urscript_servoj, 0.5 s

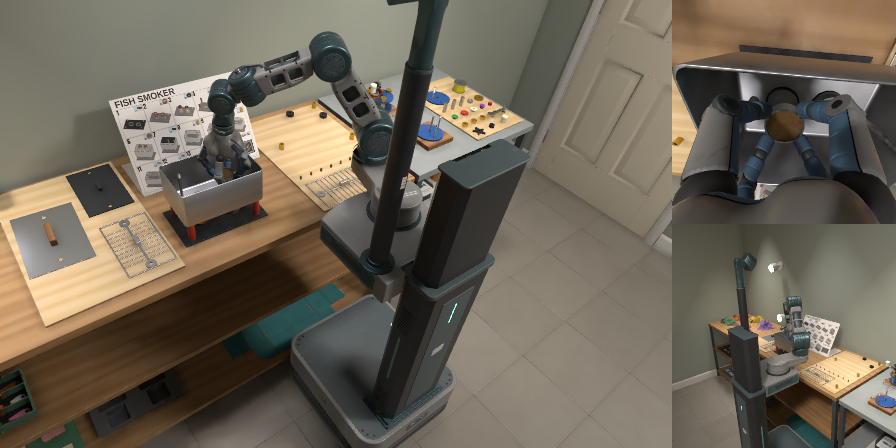R joints 12 -76 26 94 10 57 6, 443 329 150, 11 0 -99, 65 76 7, 48, tips 0 -34 157, 35 0 157, 0 33 157, -32 0 157. Torso joints 593. Base. Camera -636 827 1063, 55 -48 -68, -59 -80 9
servoj([0.2125, -1.3300, 0.4576, 1.6457, 0.1792, 0.9874, 0.1032])
rq_move(179)
set_thumb([0.000, -0.034, 0.157])
set_index([0.035, 0.000, 0.157])
set_middle([0.000, 0.033, 0.157])
set_ring([-0.032, 0.000, 0.157])
set_torso([0.593])
set_base([0.000, 0.000, 0.0000])

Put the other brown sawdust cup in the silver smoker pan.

servoj([0.2271, -1.3382, 0.5152, 1.6881, 0.1521, 0.8837, 0.1290])
rq_move(203)
set_thumb([0.000, -0.024, 0.153])
set_index([0.016, 0.000, 0.150])
set_middle([0.001, 0.014, 0.149])
set_ring([-0.013, 0.001, 0.150])
set_base([0.000, 0.000, -0.0003])
